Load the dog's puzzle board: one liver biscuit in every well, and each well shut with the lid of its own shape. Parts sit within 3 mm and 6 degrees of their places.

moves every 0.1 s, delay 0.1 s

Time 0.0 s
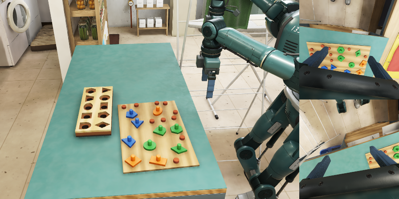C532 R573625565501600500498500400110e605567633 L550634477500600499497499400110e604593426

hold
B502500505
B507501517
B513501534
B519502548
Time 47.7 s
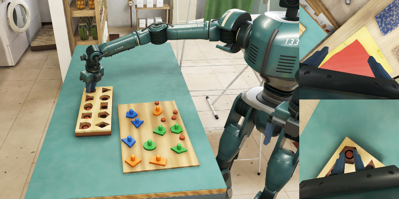C532 R428682555479597515557500582019e510613569 L589634391501600500568499427110e663592393

R508483493500499500500
R517489487500498500500
R527494480500498500500
R535497473500498500500
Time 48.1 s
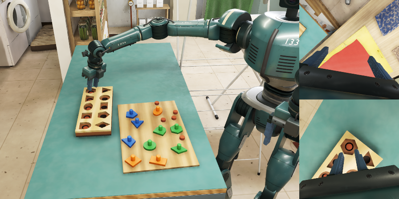C532 R433676551478597514556500583029e511610575 L589634391501600500568499427110e663592393

R540499468500497500500
R544500465500497500500
R545501464500497500500
R546501464500497500500e500495502
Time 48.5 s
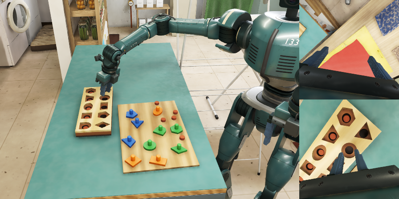C532 R452675536477596514552500585029e514608583 L589634391501600500568499427110e663592393

R546501464500497499500e499497497
R545500464500497499500e497501492
R546501463500497500500e495501487
R545501464499497500500e494499484
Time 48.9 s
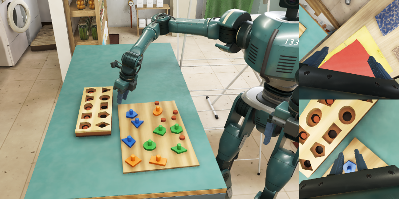C532 R472675520477596513548500588029e513607582 L589634391501600500568499427110e663592393

R545500465499497499500e494501481
R545500465500497499500e493503476
R545500465500497500500e493504471
R545500464500497500500e493502468
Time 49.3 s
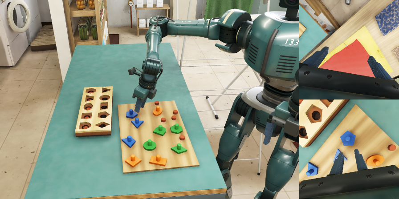C532 R492675505476596511544500590029e510608574 L589634391501600500568499427110e663592393

R545500464500497499500
R545500465500497499500
R546500464500497500500
R545501465500497500500
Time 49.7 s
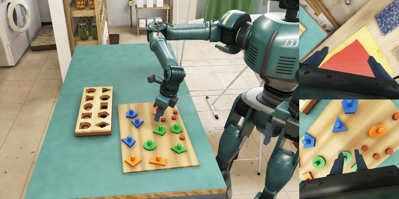C532 R512675489476596511540500592029e508609557 L589634391501600500568499427110e663593393

R543502467500497499500
R538503471499498499500
R527508479499498500500
R517513487e506505480
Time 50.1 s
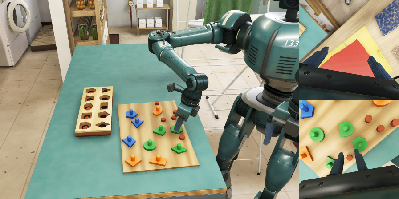C532 R530676475476597509536500593029e509612538 L589634391501600500568499427110e663593393

R508513494
R502510498
R500506500
hold
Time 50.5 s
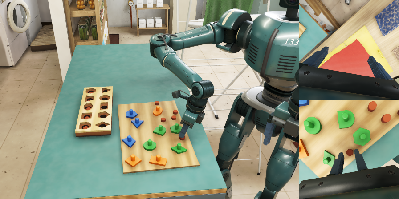C532 R533681473476597509536500593029e511614533 L589634391501600500568499427110e663592393

hold
hold
R498505501
R498509502500499500500
R499509501
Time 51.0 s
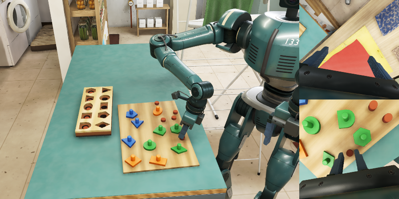C532 R533683473476597509536500593029e511615533 L589634391501600500568499427110e663592393

R499507500
R500504500
hold
R500500500500500500497
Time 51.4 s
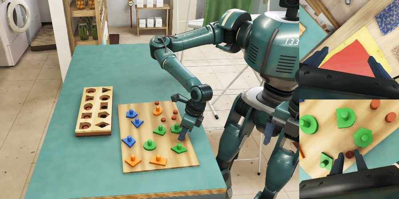C532 R532685473476597509535500594029e511617533 L589634391501600500568499427110e663592393

R500500500500500500496
hold
R500500500500500500497
hold
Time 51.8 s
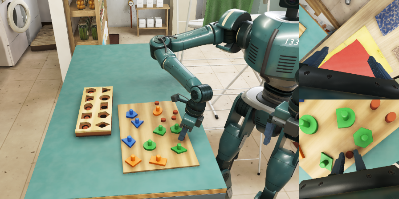C532 R532685473476597509535500594022e511617533 L589634391501600500568499427110e663592393

R500500500500500500497
hold
R500500500500500500497
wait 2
R500500500500500500496
R500500500500500500509
hold
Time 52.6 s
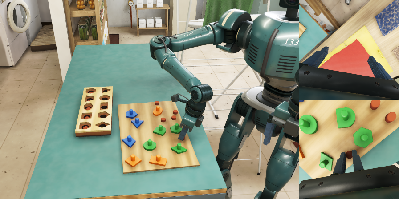C532 R532686473476597509535500594018e511617533 L589634391501600500568499427110e663592393

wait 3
R500490500
R497480500
R486476502
R474476505500501500500
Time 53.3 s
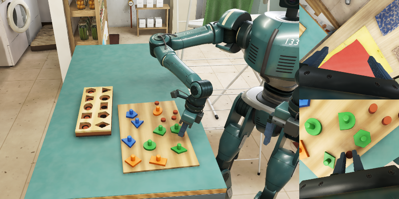C532 R531680473475597509535500594018e510615534 L589634391501600500568499427110e663592393

R461484507
R451492508501501500500
R448497509501502500500
R447499509500502500500
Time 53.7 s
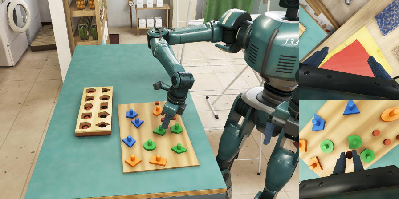C532 R513674476476597510537499593018e508610542 L589634391501600500568499427110e663592393

R448500509
R448500509500501500500e499497511
R448500509e499495504
R449500508500501501500
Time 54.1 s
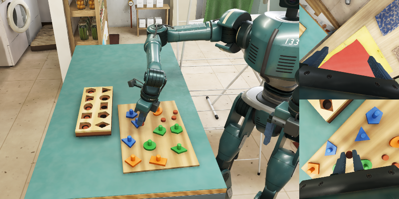C532 R489674480477597510539499592018e508609549 L589634391501600500568499427110e663592393

R449500508500502501500
R449500509
R453501508500501500500
R458502506
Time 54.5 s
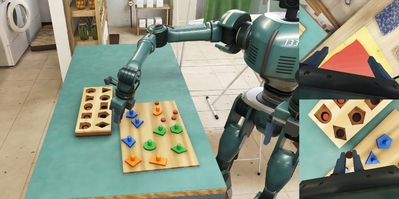C532 R466674485477597511541499591018e508609548 L589634391501600500568499427110e663593393

R467503505500501501500
R475505504
R486507502
R494507500500500500500
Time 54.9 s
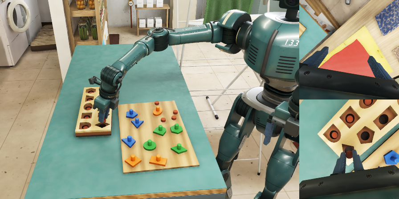C532 R453675487476597511542500591018e508611542 L589634391501600500568499427110e663593393

R498504499
hold
hold
hold
R501504501
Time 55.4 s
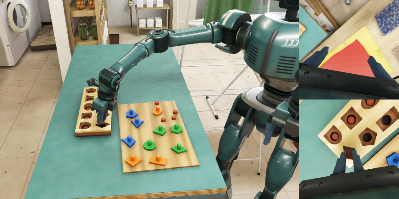C532 R452677487476597511542500591018e509612540 L589634391501600500568499427110e663593393

R501507501
R500507500
R500505500
R500504500
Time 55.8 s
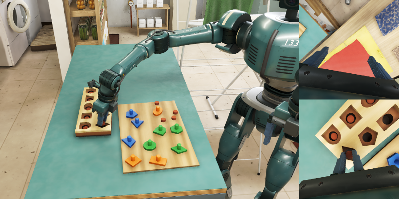C532 R452679487477597511542500591018e509613540 L589634391501600500568499427110e663593393

R500503500499500500510
R500502500499500500508
R500501500500500500500
hold
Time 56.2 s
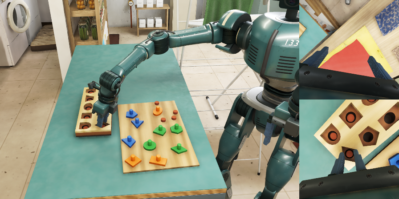C532 R452680487477597510542500591028e509613541 L589634391501600500568499427110e663593393

hold
hold
R500490500
R501482500500500500503
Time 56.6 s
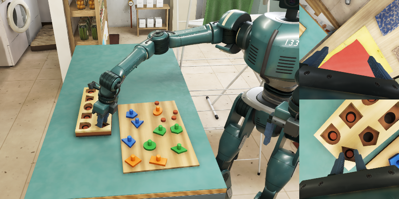C532 R452681487477597511542500591026e509613540 L589634391501600500568499427110e663593393

R510487502500500501500
R521496506501499502500
R531499509501499503500
R539499510501499503500
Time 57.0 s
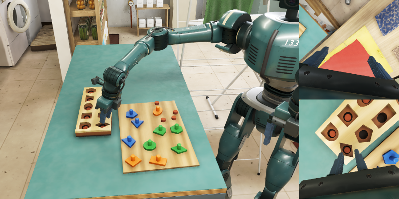C532 R457676488475596511541500591029e508610546 L589634391501600500568499427110e663593393

R546499512502499503500
R549499513502499503500
R550500513502498503500e501494521
R550500513502498503500
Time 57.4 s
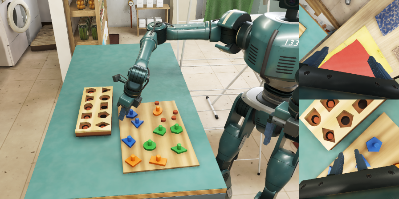C532 R476675493470594513539500592029e508609559 L589634391501600500568499427110e663593393

R550500513502499503500
R550501513501499503500
R546502511501499503500
R542505511502499503500
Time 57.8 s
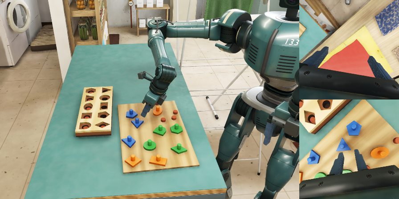C532 R499675499464592514537501593029e508608564 L589634391501600500568499427110e663592393

R532509508502499502500
R522512505501499501500
R511512502
R504510501500500500500
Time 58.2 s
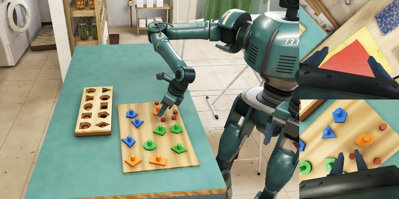C532 R513678503461591515535500594029e508611563 L589634391501600500568499427110e663592393

hold
R500501500
hold
hold
R500505500
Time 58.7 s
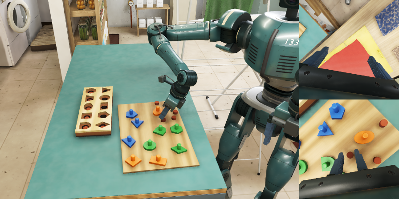C532 R515681503461591515535500594029e508613562 L589634391501600500568499427110e663592393

R499510500
R499510500
R500507500
hold
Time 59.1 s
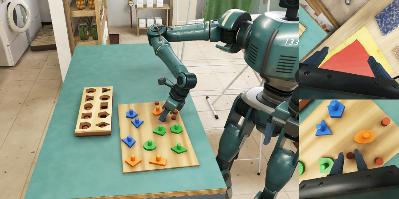C532 R514684503461591515536500593029e508614562 L589634391501600500568499427110e663592393

R500501500
R500500500500499500497e500497498
hold
R500500500500500500497
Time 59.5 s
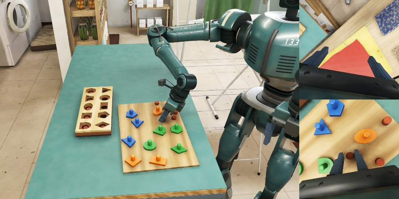C532 R514685503461591515535500594026e508614561 L589634391501600500568499427110e663592393

hold
R500500500500500500497
hold
R500500500500500500497
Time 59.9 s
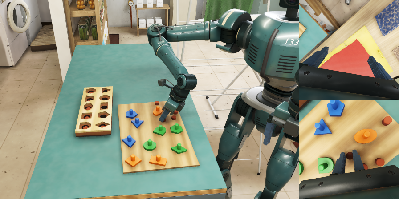C532 R514685503461591515535500594020e508614561 L589634391501600500568499427110e663592393

hold
hold
hold
R500490500
R497479500
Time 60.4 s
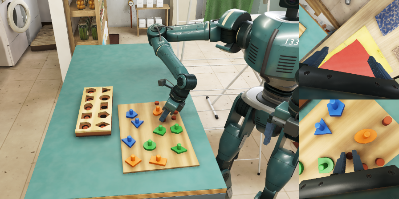C532 R514685503461591515535500594019e508614561 L589634391501600500568499427110e663592393

R483474501500501500500
R469476501
R455485501500501500500
R445493501500502500500
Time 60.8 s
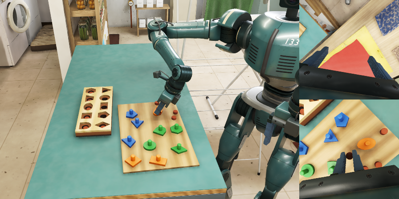C532 R507675503461591515536500593019e509609565 L589634391501600500568499427110e663592393

R443498502500502500500
R442499502500502500500e500496501
R442500502e499497495
R443500501500501501500e498500489
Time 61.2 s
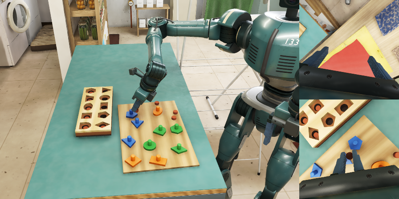C532 R482673504462591516539500592019e509607568 L589634391501600500568499427110e663592393

R446501501500502501500e498500487
R451501500
R462503500500501500500
R472505500
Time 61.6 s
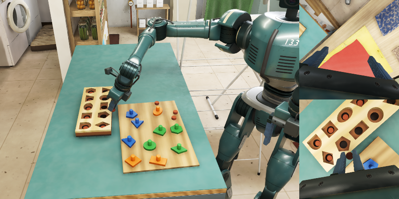C532 R458673504462591517541500591019e508607563 L589634391501600500568499427110e663592393

R483507500
R492507500500500501500
R497505500
hold
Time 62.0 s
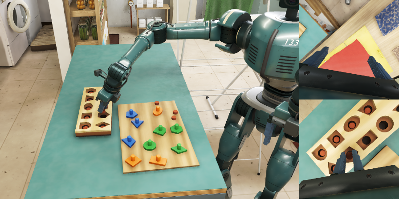C532 R450676505462591518542500591019e508609558 L589634391501600500568499427110e663592393

hold
hold
R501505500
R502510500
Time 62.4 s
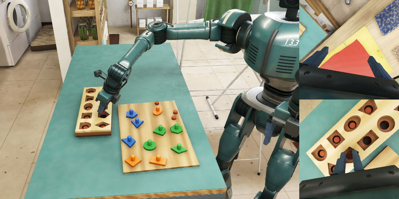C532 R449677505461591518542500591019e508609558 L589634391501600500568499427110e663592393

R501511500
R500508499
R500506500
R500505500500500500504
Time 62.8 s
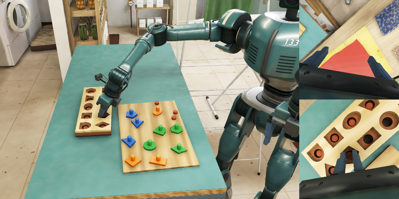C532 R450681504462591518542500591019e508611558 L589634391501600500568499427110e663592393

hold
hold
R500500500
hold
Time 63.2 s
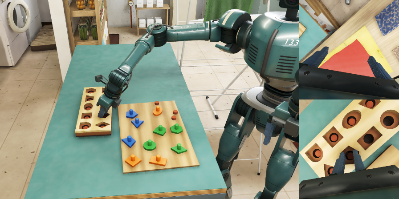C532 R450682505462591518542500591023e508611557 L589634391501600500568499427110e663592393

hold
R500493500500500500496
R500486500499500500477
R500489500495500500500
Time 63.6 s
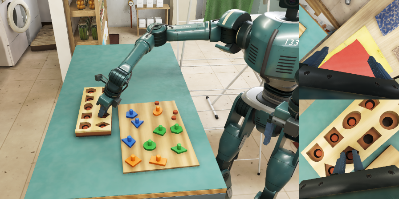C532 R450680504461591517542500591015e508611558 L589634391501600500568499427110e663592393

R501497499490499499500
R501502499487498499500
R501504498488498500500
R500503499493499500500
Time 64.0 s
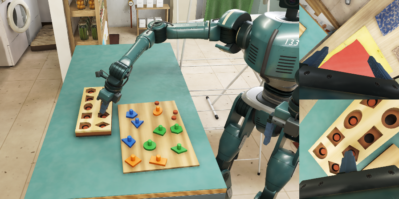C532 R450679504462592503540514591000e508610564 L589634391501600500568499427110e663592393

hold
hold
hold
R501505500
R501510500
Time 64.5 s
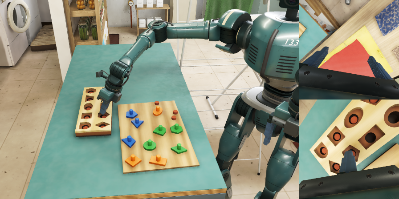C532 R450679504462592499540517590000e509611567 L589634391501600500568499427110e663592393

R501510500
R500506500
R500504500
R500503500
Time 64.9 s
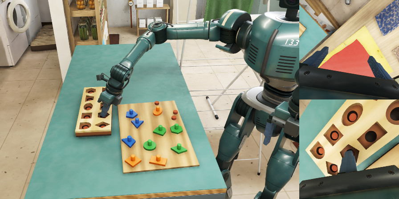C532 R451683504462593499540517590000e509612567 L589634391501600500568499427110e663592393

R500502500
R499502500
R498502500
R497501499
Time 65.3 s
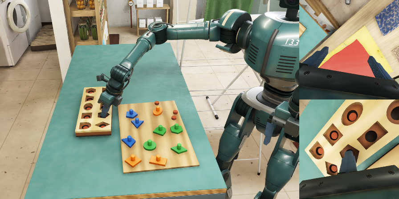C532 R451683504462592499540517590000e509612566 L589634391501600500568499427110e663592393

R498495500
R500488501501500499530
R501488502508500496500
R501493502515500493500
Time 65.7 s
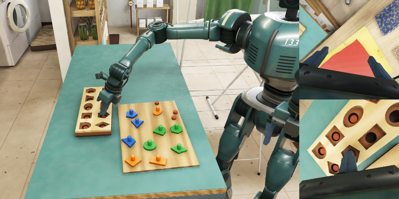C532 R450680504463593501540514591003e509612566 L589634391501600500568499427110e663592393

R501497500512500495500
hold
hold
hold
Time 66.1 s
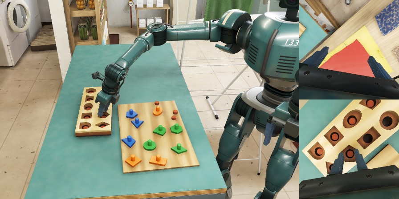C532 R450679504469594514540500592030e508611558 L589634391501600500568499427110e663592393

hold
hold
hold
R507495500499500499500
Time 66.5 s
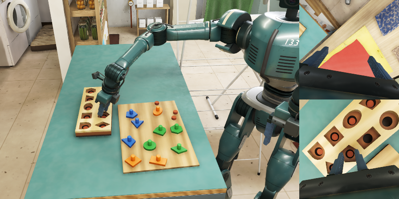C532 R450679504469594514540500592030e508611558 L589634391501600500568499427110e663592393

R516491500499500497500
R528492501499499496500
R538496501498499496500e502494520
R546498502497500495500e503495522
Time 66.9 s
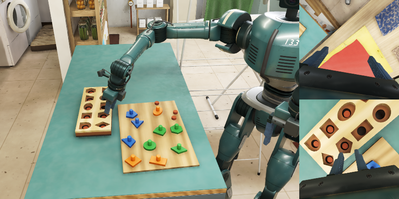C532 R460676505472595512539500592030e508609563 L589634391501600500568499427110e663592393

R552500502497499493500e503497520
R555501502498499493500
R555501501498499493500
R554501501497499493500
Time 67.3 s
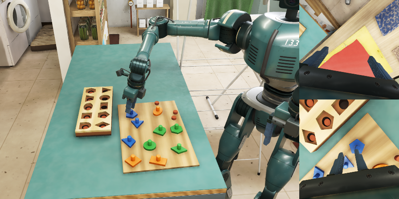C532 R483676505481598508538500592030e510608572 L589634391501600500568499427110e663593393

R554501501497499493500
R555501501497499493500
R555502501498499492500
R550503501498499493500
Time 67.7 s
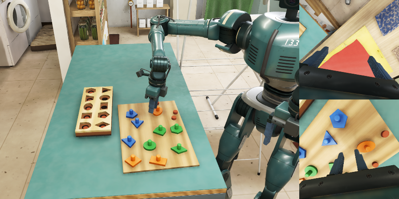C532 R507676506491600503537501593030e512608578 L589634391501600500568499427110e663593393

R545504501498499494500
R535509501498500495500e500500500
R525513501499500496500e500503498
R513512500e499503498
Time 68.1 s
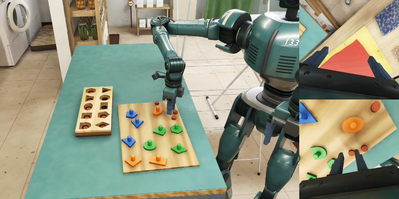C532 R525679506499600500536500593030e512609579 L589634391501600500568499427110e663592393

R504510500e499502499
Re500503500
R500501500
hold
